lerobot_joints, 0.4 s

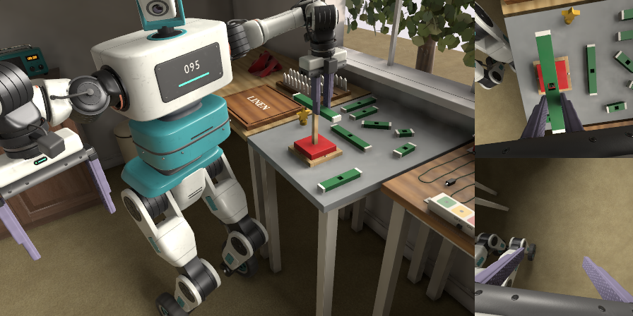R joints 33 107 -12 122 -66 100 -152, 289 -418 252, 0 0 -100, 0 -100 0, 128. L joints 110 80 -96 131 -78 98 -148, 318 321 177, 0 0 -100, 34 94 0, 27. Torso joints 303. Base. Camera 831 -490 653, -63 55 -55, 71 70 -11
{"right_j1.pos": 32.9, "right_j2.pos": 106.6, "right_j3.pos": -12.1, "right_j4.pos": 122.2, "right_j5.pos": -66.2, "right_j6.pos": 100.3, "right_j7.pos": -152.2, "right_grip.pos": 100, "left_j1.pos": 110.0, "left_j2.pos": 79.8, "left_j3.pos": -96.1, "left_j4.pos": 131.2, "left_j5.pos": -78.3, "left_j6.pos": 97.8, "left_j7.pos": -148.0, "left_grip.pos": 21, "t1.pos": 303.2, "forward.pos": 0.0, "left.pos": 0.0, "turn_left.pos": 0.0}

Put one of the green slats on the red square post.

{"right_j1.pos": 32.9, "right_j2.pos": 106.6, "right_j3.pos": -12.0, "right_j4.pos": 122.2, "right_j5.pos": -66.2, "right_j6.pos": 100.3, "right_j7.pos": -152.1, "right_grip.pos": 100, "left_j1.pos": 102.3, "left_j2.pos": 81.1, "left_j3.pos": -100.1, "left_j4.pos": 133.1, "left_j5.pos": -87.2, "left_j6.pos": 90.2, "left_j7.pos": -148.3, "left_grip.pos": 0, "t1.pos": 303.1, "forward.pos": 0.2, "left.pos": -0.1, "turn_left.pos": 0.0}
